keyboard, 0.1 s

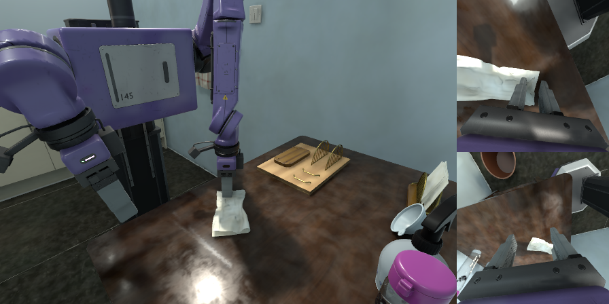R -185 240 308, 20 97 15, -60 0 80, 69. L -9 405 558, 0 100 0, 1 0 100, 28. Base. Camera 419, -1 45 89, 100 1 0

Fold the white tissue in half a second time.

L> f1
